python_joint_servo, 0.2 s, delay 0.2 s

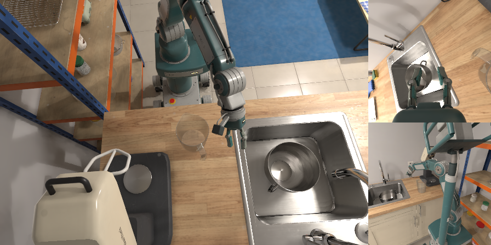R joints -19 18 90 -16 28 -116, 635 189 1122, 70 10 -71, -35 -81 -46, 32. Base. Camera 793 57 1775, -35 -4 -93, 8 99 -7
arm.servo_j([-0.339, 0.321, 1.567, -0.287, 0.497, -2.032])
arm.gripper.move(0.032)
base.move(0.000, 0.000, 0.000)

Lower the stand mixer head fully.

arm.servo_j([-0.227, 0.144, 1.658, -0.235, 0.430, -1.963])
